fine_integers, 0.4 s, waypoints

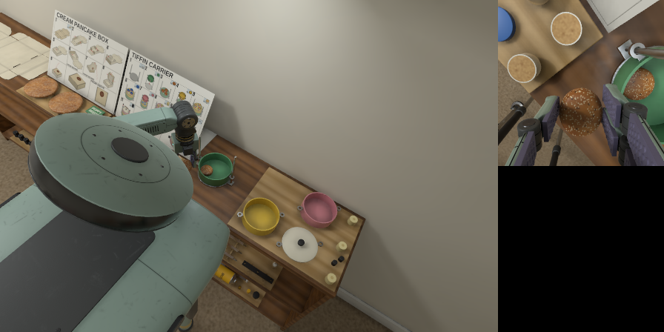R 505 179 106, 0 1 -100, 80 -60 0, 44. Base. Camera -34 -275 1037, 57 21 -79, 52 -84 15
50533,17909,10577,-28018,-14057,-111,4411,0,0,0

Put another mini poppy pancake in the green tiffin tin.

57498,8049,8831,-25965,-17636,17,4325,1,1,1
